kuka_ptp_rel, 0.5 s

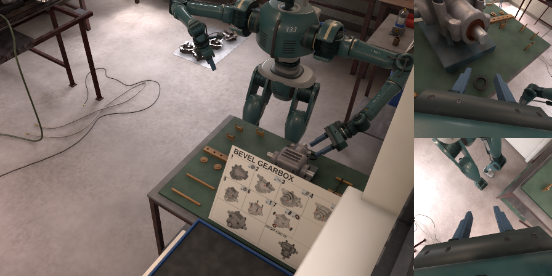R joints 104 69 -93 124 -61 95 -87, 306 -236 1067, -27 19 -94, 58 81 0, 48. L joints 87 93 -118 108 -33 26 -84, 420 354 923, 55 -60 -58, -74 -68 -1, 52. Torso joints 425. Base. Camera 1679 656 2157, -60 -40 -69, -55 84 -1

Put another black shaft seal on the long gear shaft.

L: PTP_REL {A1 -1.62, A2 -2.44, A3 -2.88, A4 -2.09, A5 8.74, A6 -2.29, A7 -9.79}
